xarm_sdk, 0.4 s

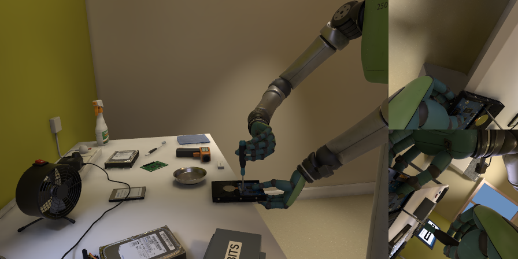R 575 -7 135, 91 39 -13, -40 91 -6, 13, tips 14 30 126, 21 59 124, 3 58 123, -12 66 122, -27 70 109. L 527 -25 4, 84 -54 -6, -4 -18 98, 10, tips 16 -30 126, 22 -57 124, 4 -54 121, -12 -53 120, -28 -62 109. Camera 878 607 373, -25 -94 -24, -96 27 -4
right.set_servo_cartesian([575.1, -7.1, 135.2, -153.7, 81.6, -130.3])
right.set_gripper_position(113)
right.move_thumb(13.6, 30.5, 125.7)
right.move_index(21.2, 58.6, 124.5)
right.move_middle(3.5, 57.9, 123.4)
right.move_ring(-12.3, 65.7, 121.5)
right.move_little(-27.1, 69.6, 109.4)
left.set_servo_cartesian([526.9, -24.9, 3.5, 93.5, -10.0, 56.8])
left.set_gripper_position(89)
left.move_thumb(16.1, -30.3, 126.0)
left.move_index(22.0, -56.5, 124.3)
left.move_middle(4.0, -54.0, 121.3)
left.move_ring(-12.4, -52.8, 119.8)
left.move_little(-27.6, -62.0, 109.0)

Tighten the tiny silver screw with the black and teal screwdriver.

right.set_servo_cartesian([572.9, -3.5, 132.0, -154.4, 81.5, -152.3])
right.set_gripper_position(0)
right.move_thumb(16.7, 58.8, 115.5)
right.move_index(20.4, 45.7, 119.5)
right.move_middle(4.5, 46.7, 118.0)
right.move_ring(-12.3, 65.3, 122.3)
right.move_little(-27.0, 69.7, 109.4)
left.set_servo_cartesian([527.0, -24.6, 2.1, 93.6, -10.1, 56.8])
left.set_gripper_position(0)
left.move_thumb(15.3, -52.3, 119.0)
left.move_index(21.0, -47.4, 120.1)
left.move_middle(4.7, -49.2, 118.5)
left.move_ring(-12.4, -52.6, 119.7)
left.move_little(-27.3, -62.6, 108.9)
